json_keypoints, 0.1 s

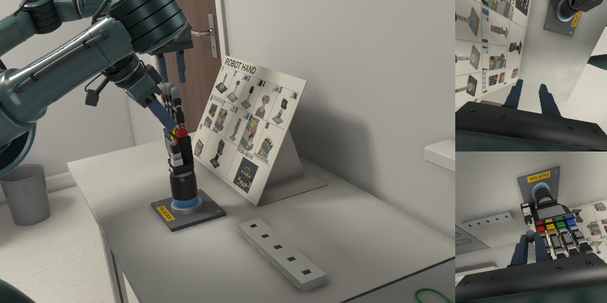R 413 -123 239, 50 -7 -87, 17 99 1, 14. L 573 136 255, 1 0 -100, -99 17 -1, 34. Base. Camera -57 -1090 567, 50 79 -36, 82 -56 -10
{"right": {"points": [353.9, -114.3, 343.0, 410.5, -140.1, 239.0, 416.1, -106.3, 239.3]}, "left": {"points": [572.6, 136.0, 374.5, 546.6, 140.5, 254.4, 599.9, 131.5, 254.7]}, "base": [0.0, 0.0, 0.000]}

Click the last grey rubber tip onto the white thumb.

{"right": {"points": [354.5, -114.9, 340.6, 411.5, -138.7, 236.6, 416.4, -109.2, 236.9]}, "left": {"points": [572.5, 136.4, 374.7, 546.4, 140.9, 254.5, 599.8, 131.9, 254.8]}}
